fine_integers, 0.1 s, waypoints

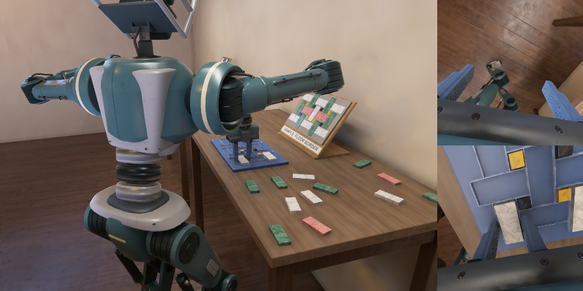R 339 -133 29, 0 0 -100, 71 -71 0, 37. L 293 411 152, 0 0 -100, 86 -50 0, 110. Base. Camera -614 -585 485, 81 47 -36, 49 -87 -3
33908,-13253,2942,29020,12001,-75,3682,29316,41126,15152,-27207,-15642,-47,11000,0,0,0

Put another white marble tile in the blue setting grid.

33917,-13255,2950,29061,12047,-2,3682,29307,41084,15149,-27253,-15595,-99,11000,52,7,10
